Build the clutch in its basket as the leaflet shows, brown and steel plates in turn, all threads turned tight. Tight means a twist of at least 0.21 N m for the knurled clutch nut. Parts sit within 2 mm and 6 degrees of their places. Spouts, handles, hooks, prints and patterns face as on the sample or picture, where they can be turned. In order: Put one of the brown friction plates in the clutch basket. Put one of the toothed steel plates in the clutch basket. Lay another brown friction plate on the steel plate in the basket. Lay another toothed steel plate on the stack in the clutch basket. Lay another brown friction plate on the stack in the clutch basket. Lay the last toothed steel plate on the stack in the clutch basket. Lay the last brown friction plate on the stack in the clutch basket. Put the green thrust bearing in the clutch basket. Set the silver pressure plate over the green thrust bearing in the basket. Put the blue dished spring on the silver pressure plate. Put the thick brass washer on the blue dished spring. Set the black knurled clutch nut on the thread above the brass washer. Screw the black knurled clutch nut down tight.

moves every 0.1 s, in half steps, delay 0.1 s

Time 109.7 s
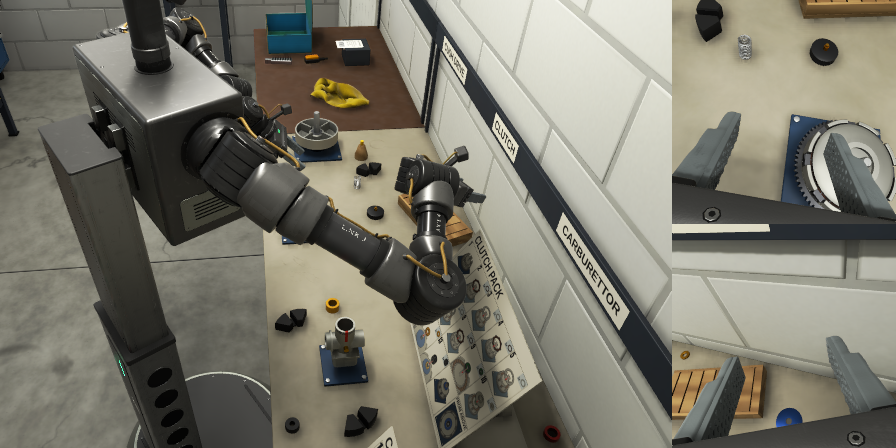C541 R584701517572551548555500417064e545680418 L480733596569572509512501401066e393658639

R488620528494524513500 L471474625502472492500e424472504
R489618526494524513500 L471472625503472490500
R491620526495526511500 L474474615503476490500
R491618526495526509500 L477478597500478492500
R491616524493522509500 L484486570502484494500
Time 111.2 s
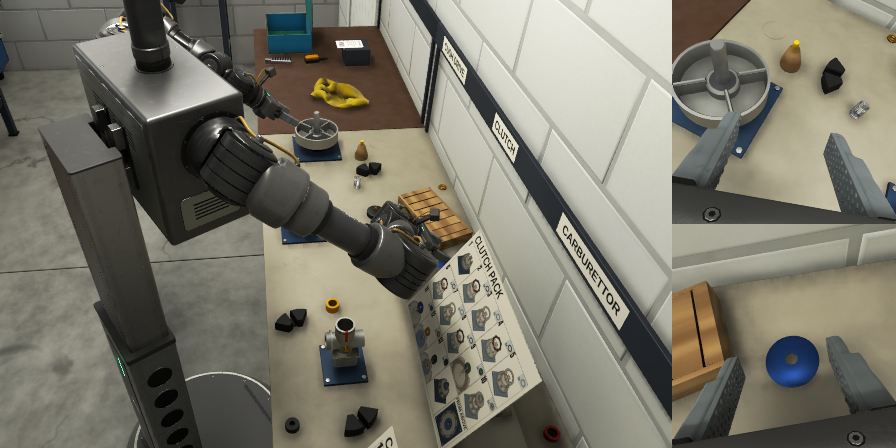C541 R580761529574564518524500403064e539694448 L471725637569565532542500409066e370650640

R504506499
R508514500
R513528504
R517538505
R520546503
R520544502
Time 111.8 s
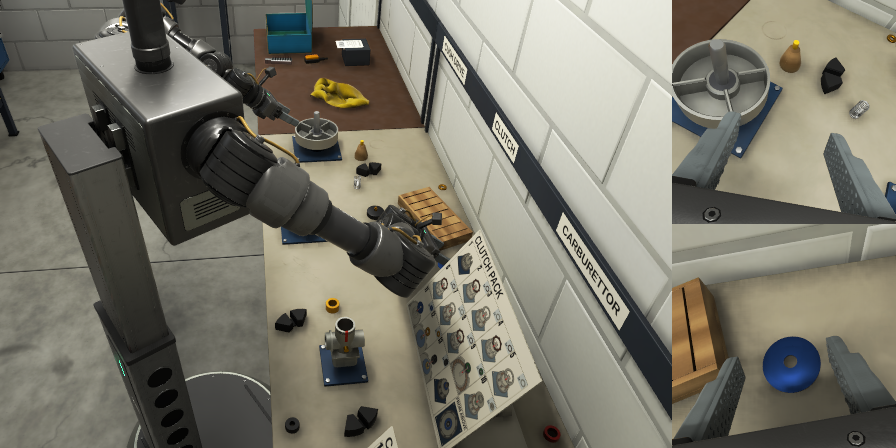C541 R582765530574564518524500403064e538695450 L471725637569565532542500409066e370650640

R516534502
R510524503
R504512501
hold
hold
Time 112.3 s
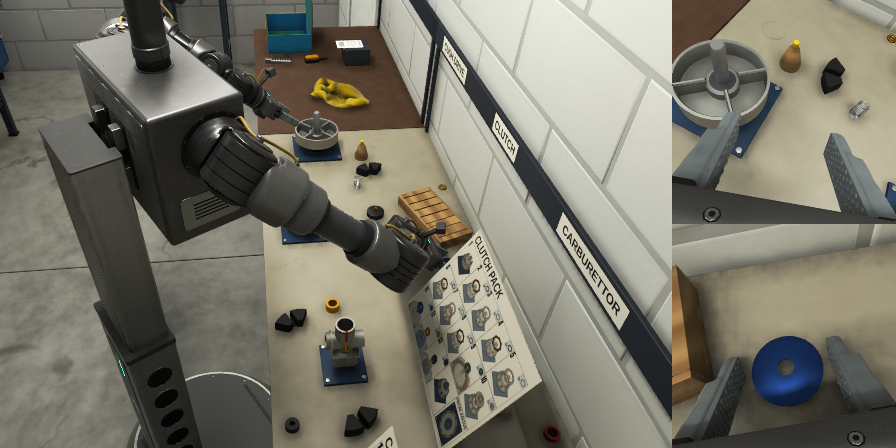C541 R586773530574564519524500403064e536697454 L471724637569564532542500409066e370650640

R500502500500500500483
hold
hold
hold
hold
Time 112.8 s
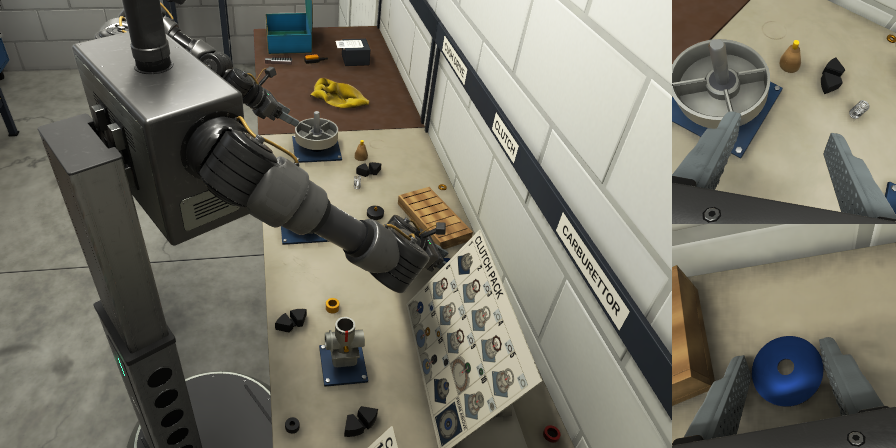C541 R586773530575564519524500403054e536697454 L471725637569564532542500409066e370650640

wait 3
R498488501499500502500
R493474504499498502500
R472456511499492504500
R442450521496484505500
R412452532495474509500
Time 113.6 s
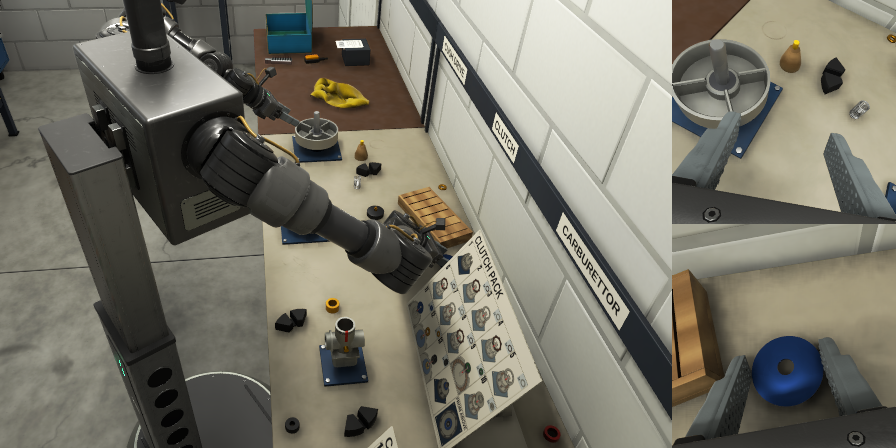C541 R584769531573565520526500403053e537696452 L472725637569565532542500409066e370650640

R391464542493468509500
R382472544495464509500
R377474547496464507500
R379474547498462508500
R377474547498462506500
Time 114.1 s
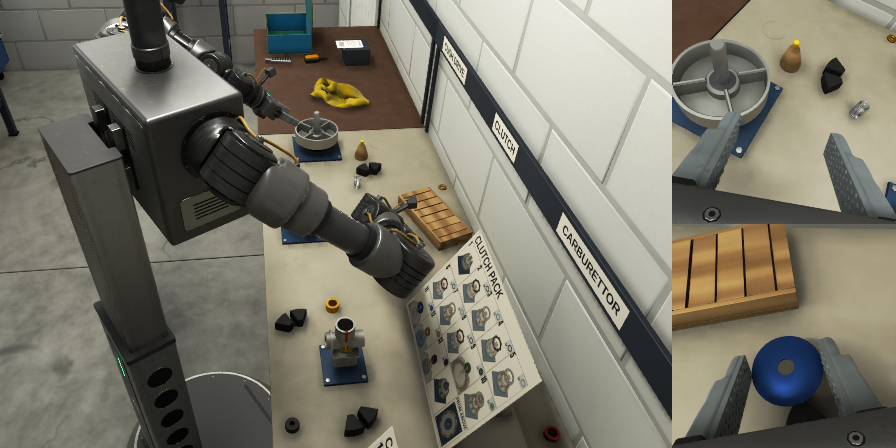C541 R559759541562571535550499413053e538696449 L471725637569565532542500409066e370650640

R377472547499462504500
R377472547501462502500
R379472547503462503500
R377472547504462501500e492504537
R377470547504462499500
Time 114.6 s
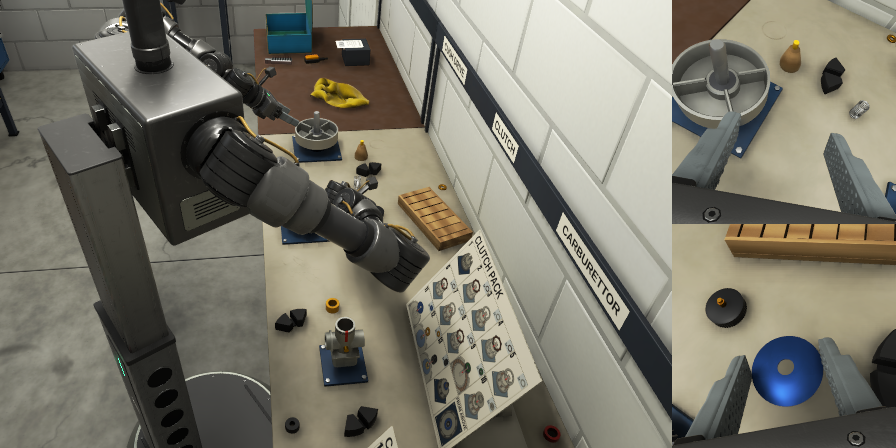C541 R529753552546572552575501433053e536697455 L471725637569565532542500409066e370650640

R377470547507464498500
R379470545507464496500
R380472543510464494500
R389480540510468494500
R410490533510474494500
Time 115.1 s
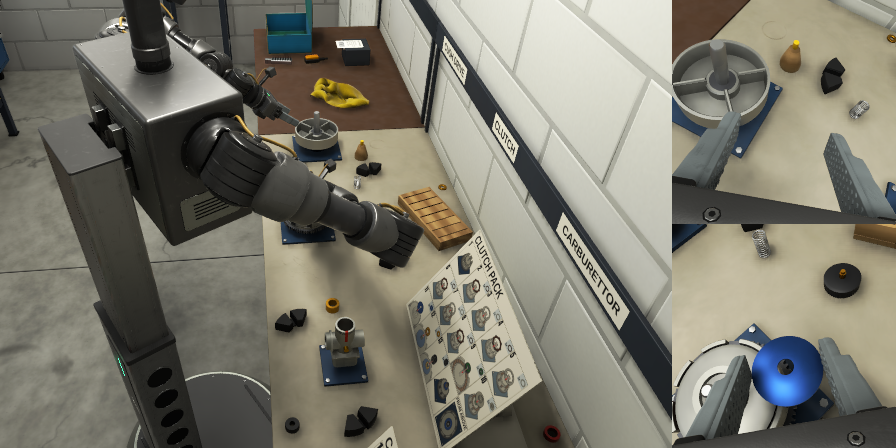C541 R499745564529568567591501459053e535693471 L471725637569565532542500409066e370650640

R440502523505482497500
R470510510502490499500
R489510501
R498504499
hold
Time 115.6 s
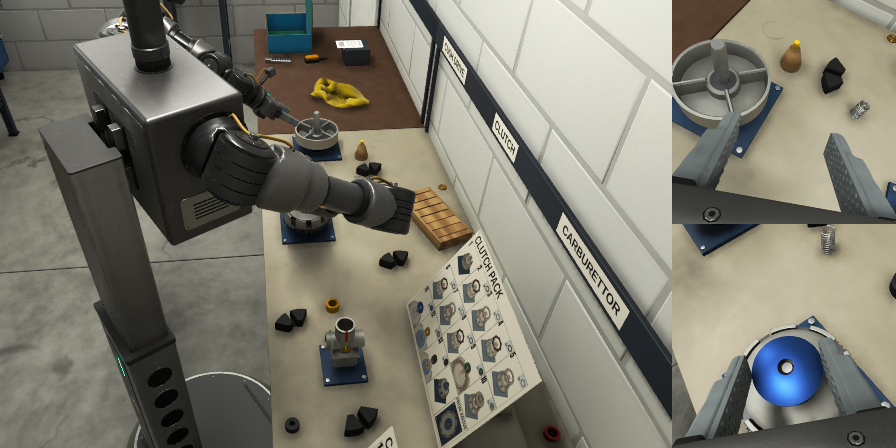C541 R486746569521564574596500472053e533688483 L471725637569565532542500409066e370650640

hold
hold
R500500500
R499502502
R501506502
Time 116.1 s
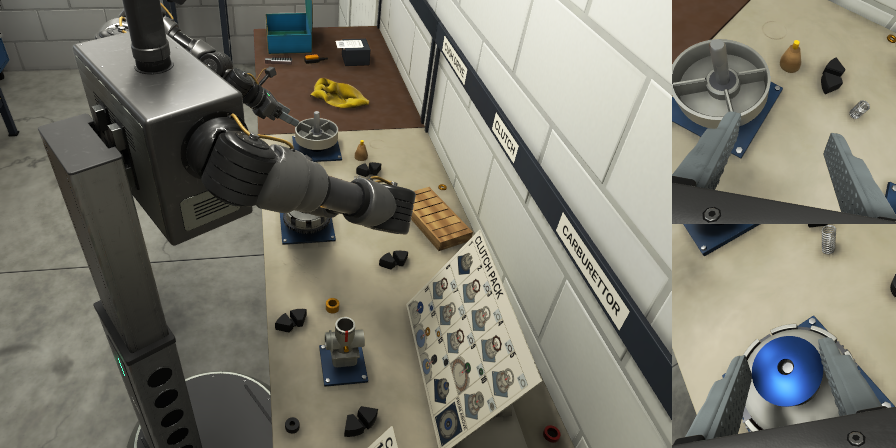C541 R485746569521564574596500472053e533688483 L471725637569565532542500409066e370650640

R501508504
R501514504
R499518502
R500522500
R502522499
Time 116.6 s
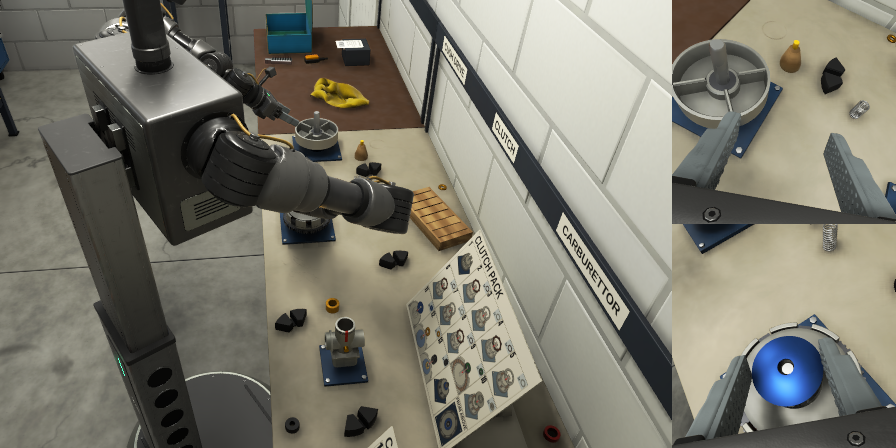C541 R486749570521564574596500472053e532688484 L471725637569565532542500409066e370650640

R500520500
R500514500
R498508499
hold
hold
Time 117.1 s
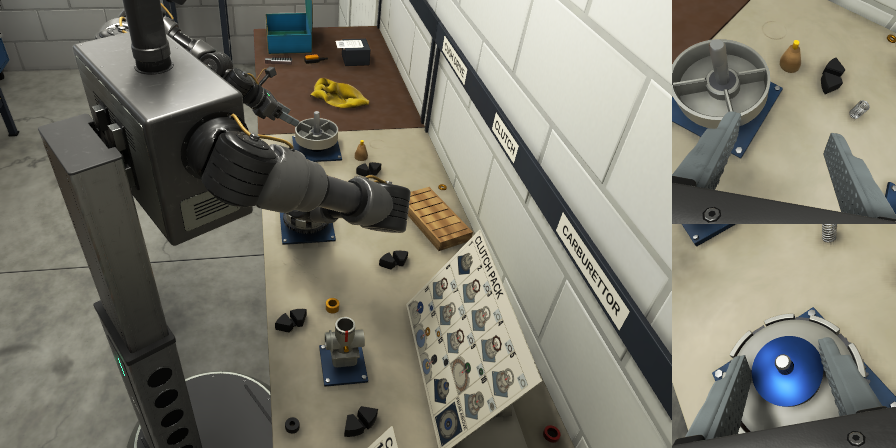C541 R486753570521564574596500472053e531689486 L471725637569565532542500409066e370650640

hold
R500500500500500500515
hold
hold
hold
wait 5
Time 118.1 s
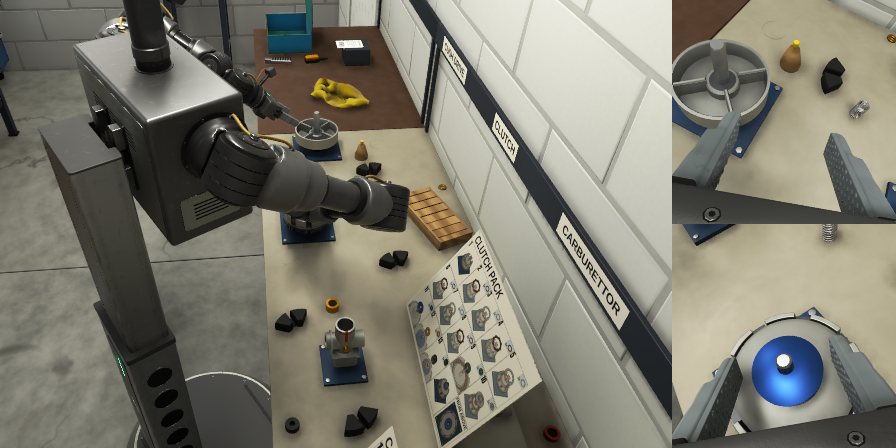C541 R486753570521564574596500472068e531689486 L471725637569565532542500409066e370650640

R501500498
hold
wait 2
R500482500 L500482500
R500458500 L500462500
R504428495 L500430500
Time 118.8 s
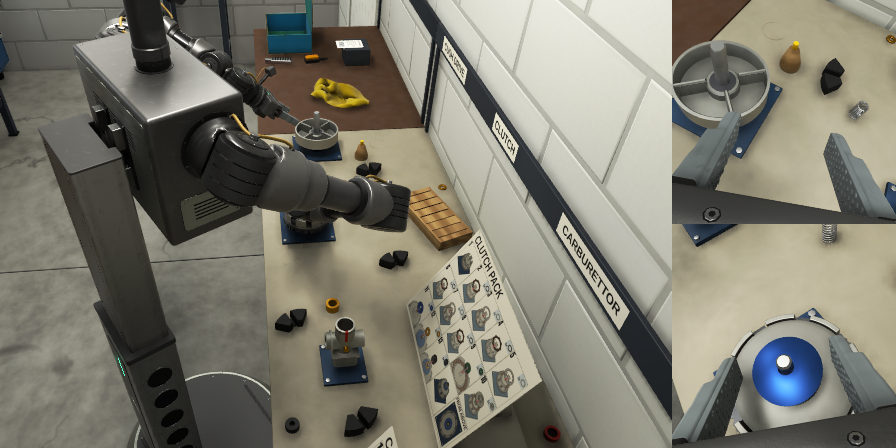C541 R486751570521564574596500472068e531689485 L472723637569564532542500409066e369649640

R508408486500498500500 L499410498e488444505
R521410470500496500500e514534421 L501400498
R529422456500494500500e502552403 L501408498
R537436448500492500500e491554406 L501424498
R540440447500492500500e500524440 L500442500
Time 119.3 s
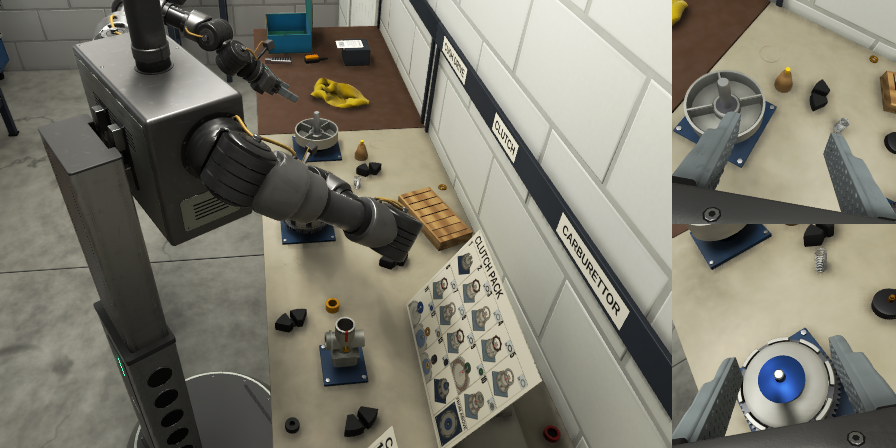C541 R489732563519564574597500475068e535694472 L471702637569564532542500409066e367638640

R542446445500492500500e527474477 L499462502
R546444440498492499500e557428495 L499476504
R553438430498490499500e574400479
R558432421498488499500
R559428417498488499500
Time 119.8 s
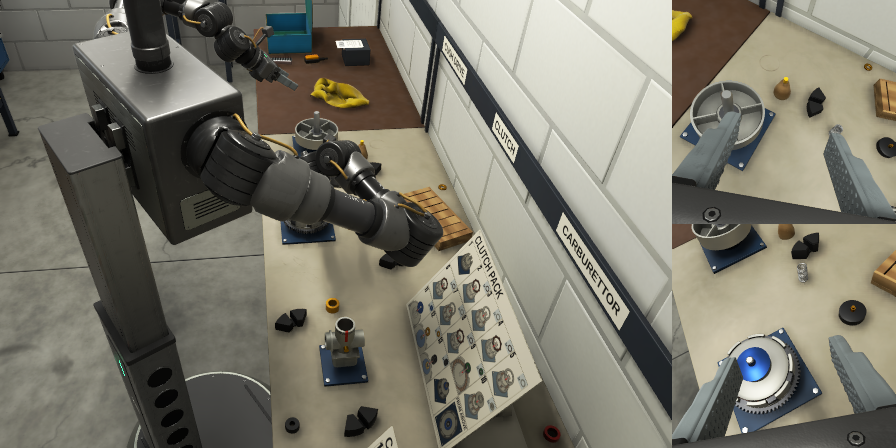C541 R500716549513564576598500483068e543687462 L471695638569565532542500409066e366633640

R550436427498490501500
R536454446498492501500e540422424
R521472469e530428444 L500500500
R510486488500496500500e515452467
hold
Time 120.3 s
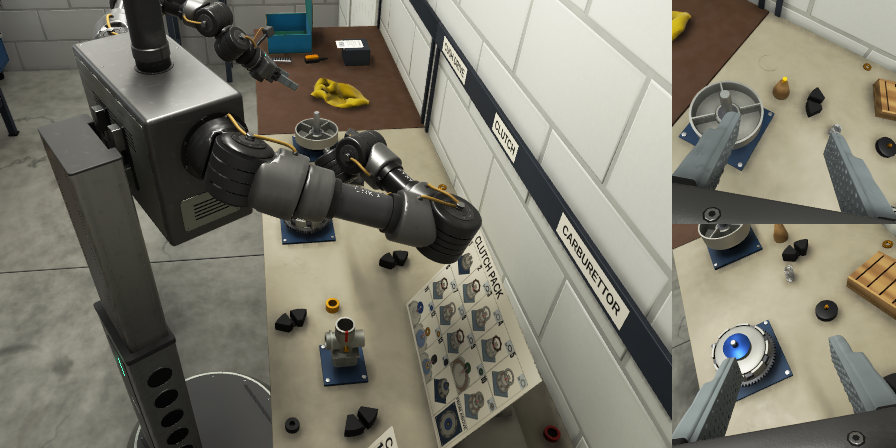C541 R510704535508564576599500489068e554666444 L471694637569564532542500409066e366633640

hold
R500500500
hold
hold
hold
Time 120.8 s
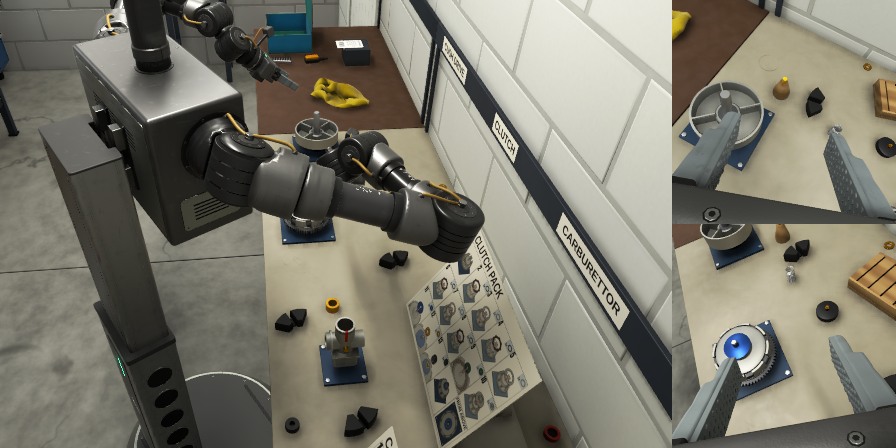C541 R510704535508564576600500490068e555664443 L471694637569564532542500409066e367633640

B500500499
B500500495
B500500490
B500500484
B500500478
Re504486501 B500500472
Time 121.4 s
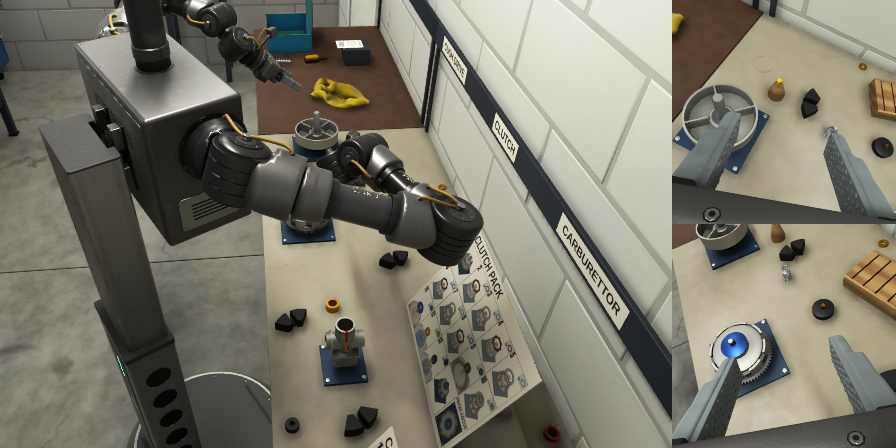C541 R511704532510564576599500488068e554664439 L475695635570564531540500408066e371633641

R501500498500502500500 L502500499 B500500467
B500500463
B500500458
R501500498 B500500453
L501498498 B500500448
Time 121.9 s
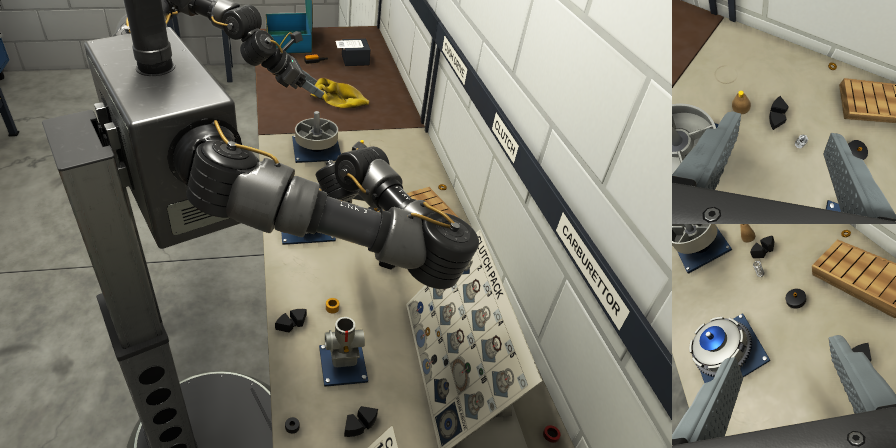C541 R516704519520564574597500474068e548662422 L494695626573564522528500404066e391633645

Re502492494 B500500444
B500500440
L501500498 B500500436
B500500432
B500500429
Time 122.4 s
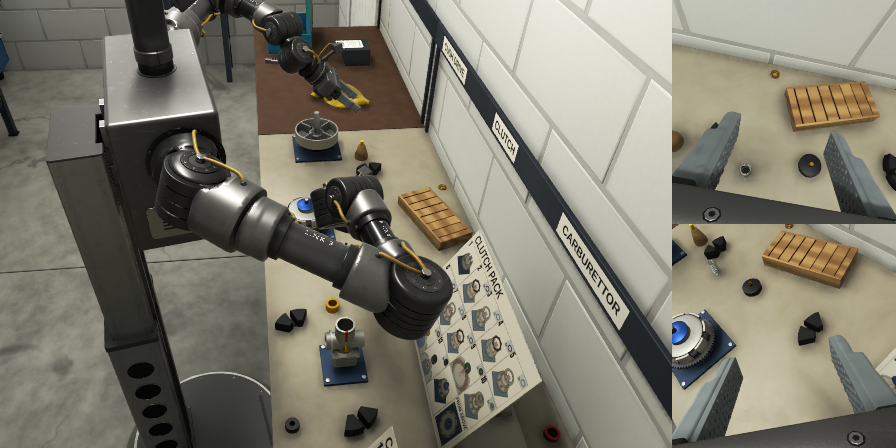C541 R521704496535564568589500455068e532660394 L522695605576564506507500400066e425632646

B500500425
R499500498e501494498 B500500423
Re502492499 B500500420
B500500417
B500500416
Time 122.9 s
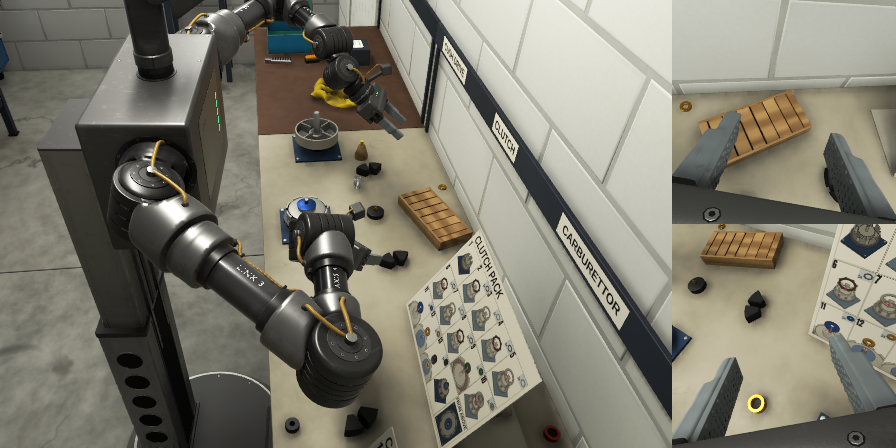C541 R520705465552564556573500432068e502660364 L551695570575565484480500402066e469633635

L501498498 B500500414
B500500414
B500500412
B500500412
B500500411
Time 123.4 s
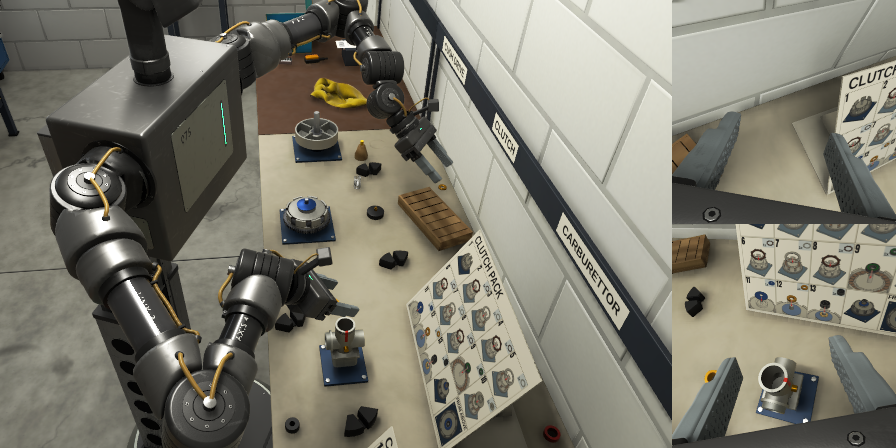C541 R509704432567564537548500412068e460659342 L571695522566565462450500413066e513633610

B500500412
B500500411
B499500411
B499500414
B500500416
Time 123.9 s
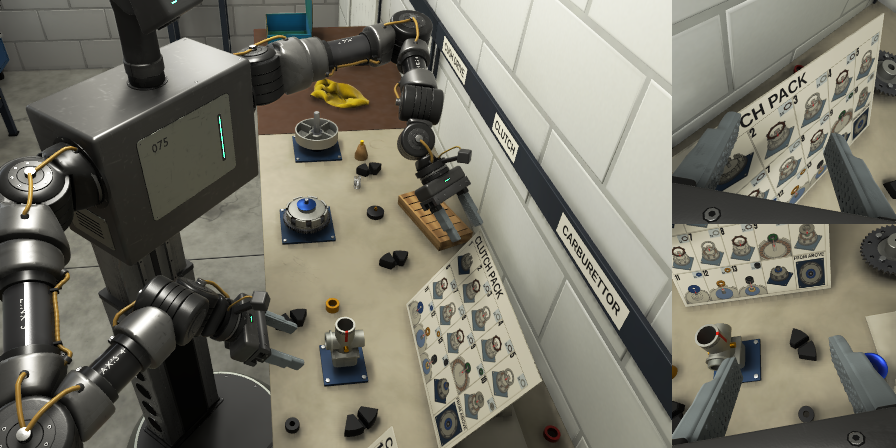C541 R486704403575564513518500402068e412659333 L574695469550565443425500434066e548633570

B501500418
L499500502 B500500420
B500500422
B500500424
B500500429
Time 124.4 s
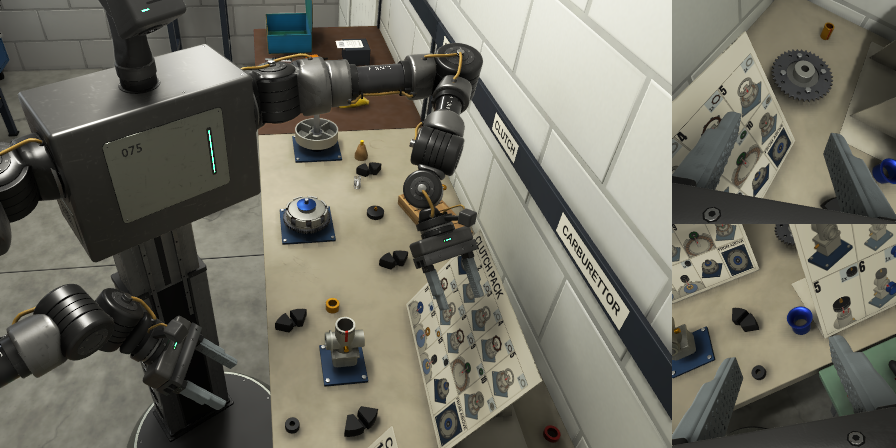C541 R459705385576564490487500401068e366659340 L562695421531565430409500459066e567633525

B500500432
B500500436
B500500439
L501500502 B500500443
B500500448
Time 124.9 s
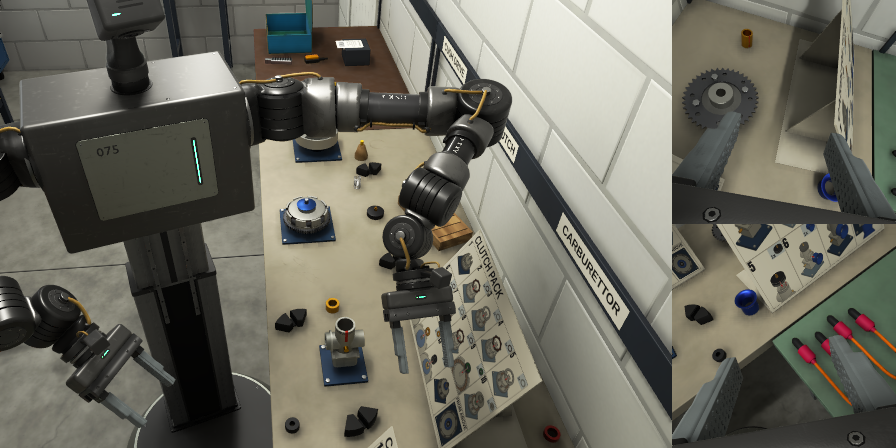C541 R432704376571564472463500407068e332659356 L541695385513565425401500483066e572633485

Re501508502 B500500452
B500500457
R502500501 B500500462
R502500501 L502500501 B500500467
B500500473
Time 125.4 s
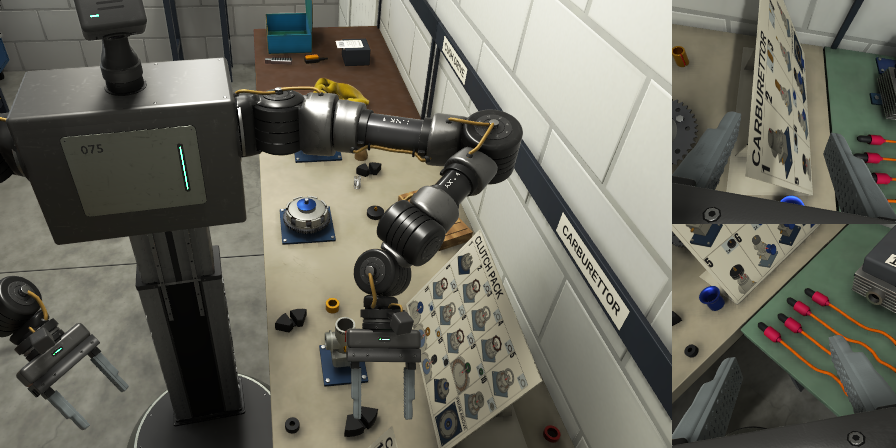C541 R413704374565564460448500415068e311661371 L522695365500565424400500500066e570633458

Re501508502 B500500477
L501500502 B500500483
R502500501e503520503 L503500503 B500500489
B500500495
B497500498
